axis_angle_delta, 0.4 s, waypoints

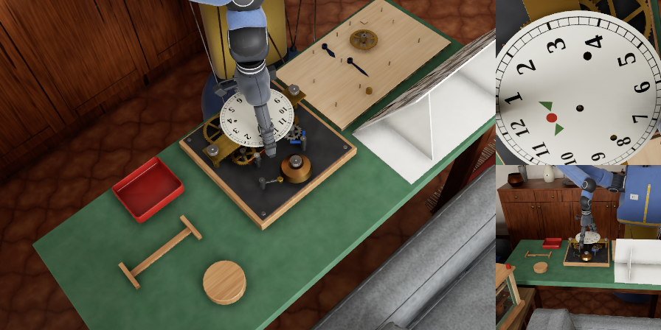R 669 -260 938, -5 0 -100, -99 9 5, 152, tips 0 -95 175, 15 94 176, -15 94 176. Camera 1396 -490 1929, -52 13 -84, 39 91 -10

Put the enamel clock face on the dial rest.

position: 0.0 0.0 0.9; rotation: -0.81 0.54 0.22 0.1; thumb: 0.0 0.7 0.3; index: 0.0 -0.5 0.2; middle: 0.0 -0.9 0.3
